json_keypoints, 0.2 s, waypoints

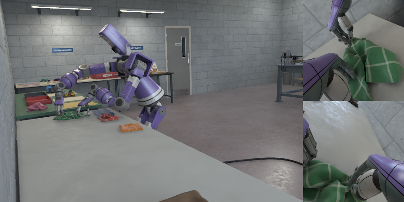R 628 -68 845, 0 0 -100, 34 94 0, 0, tips 13 50 121, 24 55 125, 3 58 125, -12 51 122. L 469 -36 821, 2 1 -100, -99 -14 -3, 52, tips 15 -14 124, 21 -80 126, 4 -80 125, -13 -81 122. Base. Camera 905 1916 1257, -47 -86 -18, -87 48 -5
{"right": {"points": [627.5, -68.4, 965.2, 624.5, -77.7, 845.2, 631.4, -58.9, 845.3], "thumb": [13.5, 50.1, 120.5], "index": [23.8, 54.5, 124.9], "middle": [3.0, 57.6, 125.1], "ring": [-12.1, 51.5, 121.6]}, "left": {"points": [466.3, -37.0, 941.0, 433.7, -41.2, 820.1, 504.7, -31.2, 822.0], "thumb": [15.0, -13.7, 124.3], "index": [21.2, -80.5, 125.7], "middle": [4.0, -80.4, 125.3], "ring": [-12.7, -80.5, 121.5]}, "base": [0.0, 0.0, 0.000]}

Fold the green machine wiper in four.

{"right": {"points": [627.5, -68.4, 965.2, 624.5, -77.8, 845.1, 631.4, -58.9, 845.2], "thumb": [19.4, 72.1, 107.9], "index": [19.3, 36.9, 116.4], "middle": [4.3, 48.7, 120.6], "ring": [-12.1, 51.8, 121.6]}, "left": {"points": [466.3, -37.1, 938.0, 433.7, -41.2, 817.1, 504.8, -31.2, 819.0], "thumb": [15.0, -13.3, 124.3], "middle": [4.0, -80.2, 125.2], "ring": [-12.6, -80.7, 121.5]}}
